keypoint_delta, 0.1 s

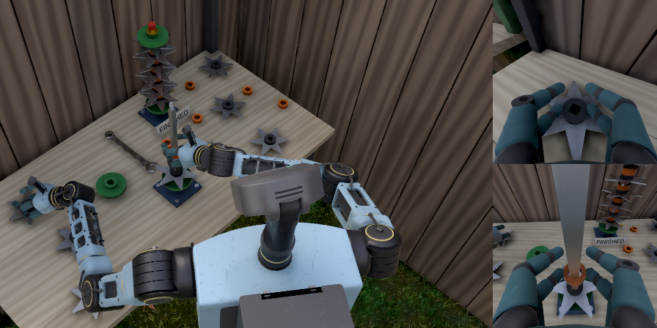R -139 1234 1007, -62 50 61, 70 0 71, 30, tips 19 -23 131, 19 23 131, -19 23 131, -19 -24 131. L -574 1388 910, -84 50 22, 25 0 97, 27, tips 19 22 131, 19 -22 131, -19 -26 132, -19 26 132. Base. Camera 1429, 4 79 61, 100 -5 0

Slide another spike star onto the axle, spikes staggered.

R500555499497500497503500504t500497500i500503500m500500499r500500499 L500501500500501504498501496t500500500i500500500m500508498r500491498 B500500500
